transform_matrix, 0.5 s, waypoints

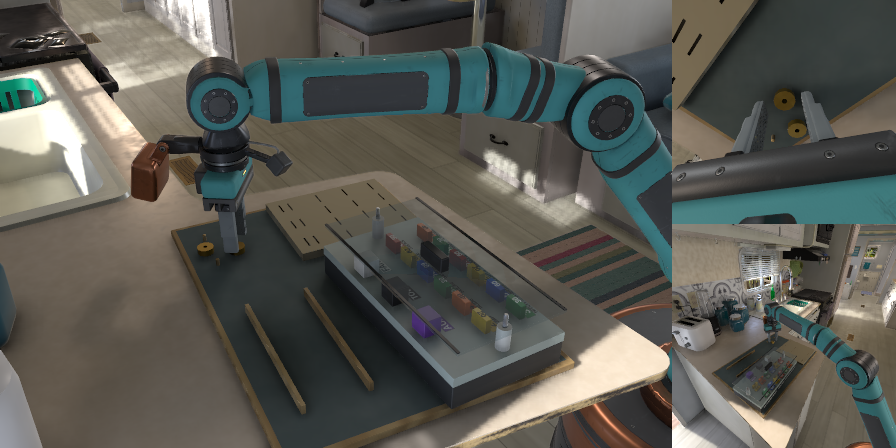R 789 -543 42, 0 0 -100, 81 59 0, 40. Camera 1342 208 608, -61 -60 -51, -69 73 -3
matrix: -0.593 0.805 -0.003 0.789 0.805 0.593 0.001 -0.543 0.003 -0.002 -1.000 0.042; gripper: 0.040

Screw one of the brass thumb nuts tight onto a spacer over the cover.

matrix: -0.592 0.806 -0.003 0.789 0.806 0.592 0.001 -0.542 0.003 -0.002 -1.000 0.026
